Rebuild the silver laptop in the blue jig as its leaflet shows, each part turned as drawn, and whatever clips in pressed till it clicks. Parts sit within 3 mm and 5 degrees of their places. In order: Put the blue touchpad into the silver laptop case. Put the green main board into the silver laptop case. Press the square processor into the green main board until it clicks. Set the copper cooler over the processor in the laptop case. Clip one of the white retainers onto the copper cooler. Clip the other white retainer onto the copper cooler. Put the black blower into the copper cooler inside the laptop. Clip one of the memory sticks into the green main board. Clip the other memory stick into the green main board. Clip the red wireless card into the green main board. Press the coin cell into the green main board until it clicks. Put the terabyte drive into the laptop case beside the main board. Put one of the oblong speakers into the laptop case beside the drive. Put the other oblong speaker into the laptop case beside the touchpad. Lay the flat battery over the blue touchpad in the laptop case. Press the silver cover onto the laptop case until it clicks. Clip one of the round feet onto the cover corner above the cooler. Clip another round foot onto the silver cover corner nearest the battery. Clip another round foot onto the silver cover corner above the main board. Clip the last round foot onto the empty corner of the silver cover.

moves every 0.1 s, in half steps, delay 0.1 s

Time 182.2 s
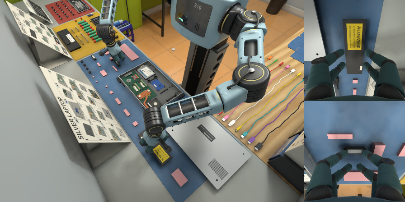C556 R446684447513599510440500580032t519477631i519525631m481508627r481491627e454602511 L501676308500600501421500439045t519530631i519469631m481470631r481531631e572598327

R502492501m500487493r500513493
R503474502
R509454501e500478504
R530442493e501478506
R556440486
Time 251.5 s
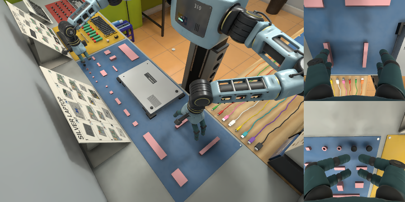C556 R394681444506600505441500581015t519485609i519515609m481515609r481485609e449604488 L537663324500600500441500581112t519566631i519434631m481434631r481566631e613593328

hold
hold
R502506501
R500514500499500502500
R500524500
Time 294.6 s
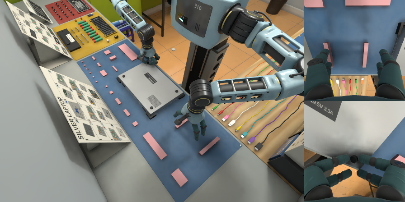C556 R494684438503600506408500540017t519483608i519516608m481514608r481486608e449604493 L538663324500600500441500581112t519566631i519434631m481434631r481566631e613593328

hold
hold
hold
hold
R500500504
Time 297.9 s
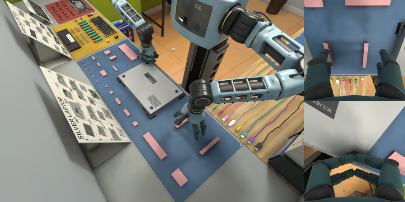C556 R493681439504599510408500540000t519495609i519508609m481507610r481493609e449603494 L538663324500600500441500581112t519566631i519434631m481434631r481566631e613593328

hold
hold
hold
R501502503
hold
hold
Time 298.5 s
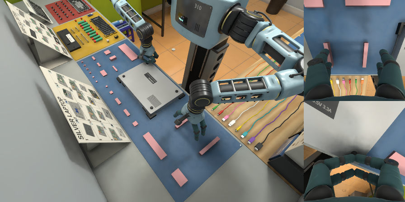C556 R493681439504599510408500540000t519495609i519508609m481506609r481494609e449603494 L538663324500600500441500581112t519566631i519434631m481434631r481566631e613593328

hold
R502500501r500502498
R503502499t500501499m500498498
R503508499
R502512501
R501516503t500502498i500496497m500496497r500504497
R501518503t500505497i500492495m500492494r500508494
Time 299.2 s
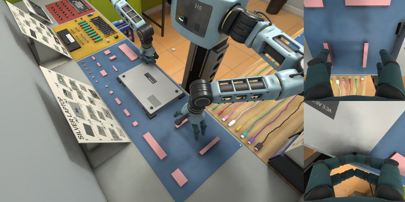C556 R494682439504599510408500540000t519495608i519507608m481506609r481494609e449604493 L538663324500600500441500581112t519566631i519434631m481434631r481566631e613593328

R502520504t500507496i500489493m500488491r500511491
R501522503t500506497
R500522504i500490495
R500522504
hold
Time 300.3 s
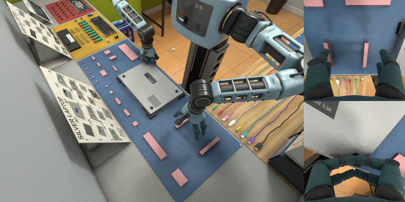C556 R494683439503600508408500540000t518497604i519506604m481505608r481495608e449605493 L538663324500600500441500581112t519566631i519434631m481434631r481566631e612593328

R500526504
R498526506
R498526506
Ri500490498
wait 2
R498518506
R500510504e498498489
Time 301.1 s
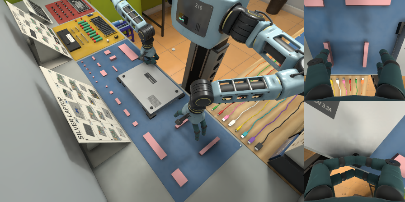C556 R494684439502600507408500540000t518497603i519507603m481505608r481495608e449605494 L538663324500600500441500581112t519566631i519434631m481434631r481566631e613593328

R498502503e498492489
R498494503
R498490503
R501488503t500506497
R501490503i500490493
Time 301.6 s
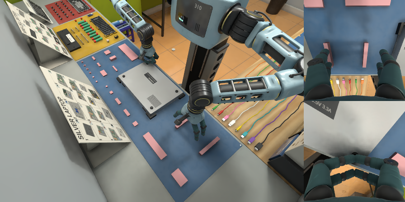C556 R493682439504600509408500540000t519496608i519506608m481505608r481495608e449603493 L537663324500600500441500581112t519566631i519434631m481434631r481566631e613593328

hold
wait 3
Rt500505496i500491493m500491493r500509493
Rt500498499i500499497m500500497r500501497
Rt500490501i500508500m500509500r500491500
Rt500487501i500511501m500512501r500488501
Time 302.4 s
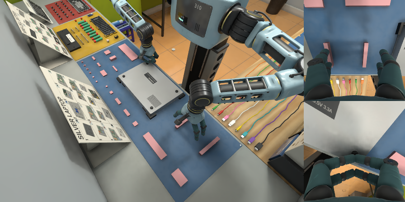C556 R493681439504599510408500540000t519495608i519506608m481505608r481494608e449603493 L538663324500600500441500581112t519566631i519434631m481434631r481566631e613593328

Ri500510502
Rm500506501
Rt500499500
Ri500501500r500499500
R501500503497500501500r500501500
R501500503496500502500t500501500i500499500m500499500
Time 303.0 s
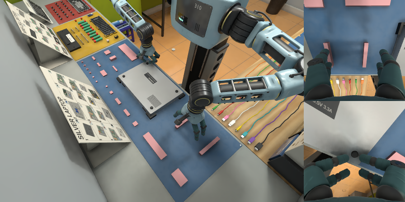C556 R493681439504599510408500540018t519483609i519517609m481517609r481483609e449603493 L538663324500600500441500581112t519566631i519434631m481434631r481566631e613593328

R501500503496500502500
R501502503496500502500
R499504502
R499506502497500501500
R501508503
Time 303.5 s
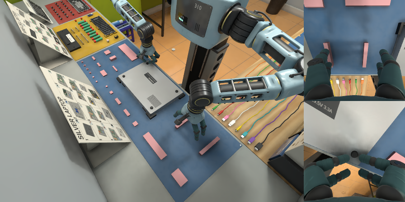C556 R493681439503600507408500540017t519484609i519516609m481516609r481484609e449603494 L538663324500600500441500581112t519566631i519434631m481434631r481566631e613593328

R501508503
R501506503
hold
hold
hold
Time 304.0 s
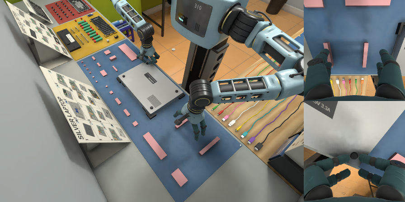C556 R493683439503600507408500540016t519484609i519516609m481516609r481484609e449603494 L538663324500600500441500581112t519566631i519434631m481434631r481566631e613593328

Rt500505500i500495500m500495500r500505500
hold
Rt500505500i500495500m500495500r500505500
Rt500505500i500495500m500495500r500505500
Rt500501500i500495500m500495500r500505500
Rt500499500i500501500m500495500r500505500
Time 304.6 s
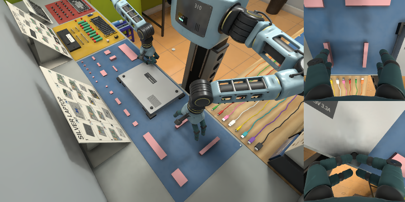C556 R493683439503600507408500540006t519489610i519511609m481510609r481490609e449603494 L538663324500600500441500581112t519566631i519434631m481434631r481566631e613593328

Ri500500499m500495500r500505500
Rt500503499i500497498m500499499r500501499
Rt500504498i500495497m500498497r500502497
hold
Rt500504498i500494497m500497497r500503497
Rt500505497i500493496
Rm500496498r500504498
Ri500492495m500496497r500504497
hold
Rt500506496i500491494m500495496r500505496
hold
Rt500507495i500490493m500494496r500506496
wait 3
R499498502
hold
R499496502
hold
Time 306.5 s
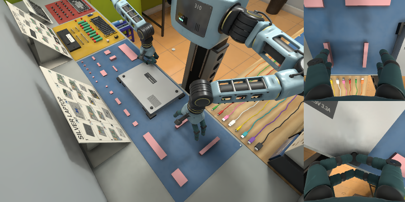C556 R493683439503600507408500540006t519489610i519511609m481506607r481494607e449603494 L538663324500600500441500581112t519566631i519434631m481434631r481566631e613593328

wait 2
R502498501t500504498i500494497m500497498r500503498
R502500501t500500499i500500499m500500499r500500499
Rt500498500i500502500m500502500r500498500
Rt500495500i500505500m500504500r500496500
R501498503t500495500i500505500m500504500r500496500
R501496503t500498500i500503500m500506501r500494501
R501492503m500505501r500495501
R502488501m500504501r500496501
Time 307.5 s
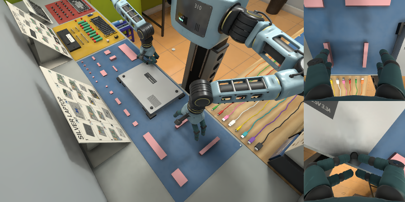C556 R493682439503600507408500540015t519484610i519515610m481510608r481490607e449603495 L538663324500600500441500581112t519566631i519434631m481434631r481566631e613593328

R502482501m500503501
R501474503
R501468503r500499501
R501466503
R502474501
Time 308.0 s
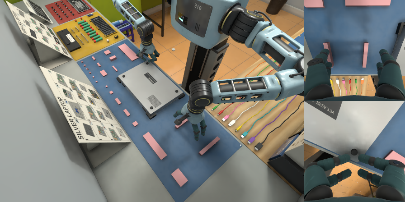C556 R493678439503600506408500540014t519485610i519515610m481515609r481486608e449601496 L538663324500600500441500581112t519566631i519434631m481434631r481566631e613593328

hold
hold
hold
hold
R498492503t500489501i500511501m500511501r500489501
R490484505t500478510i500523511m500524512r500476512
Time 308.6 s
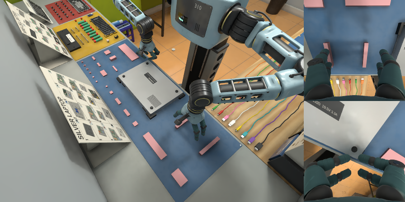C556 R493675439503600507408500540014t519485610i519515610m481515609r481485609e449600496 L538663324500600500441500581112t519566631i519434631m481434631r481566631e613593328

R465476514497500501500t500472519i500532521m500532521r500468521
R437470524496500502500t500462519i500539519m500539519r500460519
R406466547493500503500t500471512i500530512m500529512r500470512
R387462566493500503500i500521503m500521503r500479503
R386462572492500505500t500491500r500490500
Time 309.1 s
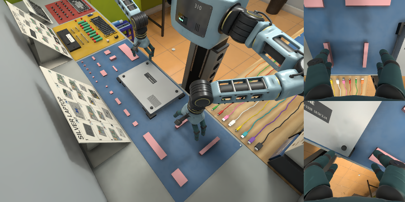C556 R483670443502600504408500540097t519442631i519556631m481555631r481444631e452597509 L538663324500600500441500581112t519566631i519434631m481434631r481566631e613593328

R396466567i500505500m500505500
R424476549497500505500
R451484528498500503500
hold
R492496505
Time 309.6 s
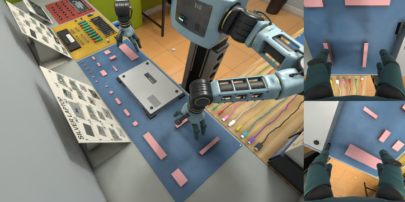C556 R463663455500600500408500540112t519433631i519566631m481566631r481434631e465597531 L537663324500600500441500581112t519566631i519434631m481434631r481566631e613593328

hold
hold
hold
hold
hold
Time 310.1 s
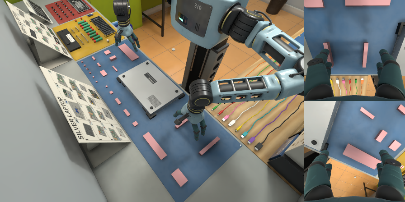C556 R462663456500600500408500540112t519433631i519566631m481566631r481434631e466597531 L537663324500600499441500581112t519566631i519434631m481434631r481566631e613593328

hold
hold
hold
hold
hold
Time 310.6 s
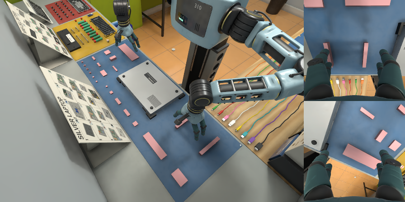C556 R462663455500600500408500540112t519433631i519566631m481566631r481434631e466597531 L537663324500600500441500581112t519566631i519434631m481434631r481566631e613593328

done
